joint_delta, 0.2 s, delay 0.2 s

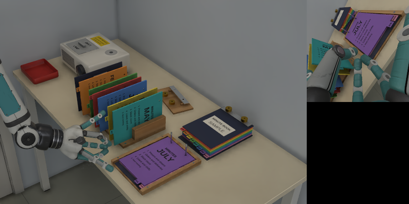R joints 59 59 100 136 50 31, 528 -523 855, 84 -36 -41, -26 39 -88, 12, tips 0 -14 147, 112 -37 130, 8 11 146, -8 12 147, -109 -36 132. Torso joints 708. Base. Camera -52 -1415 1756, 54 62 -57, 76 -65 1

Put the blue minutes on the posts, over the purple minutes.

R517491498378522738499t500500500i501500500m500499499r500500500l496499496 B500500500
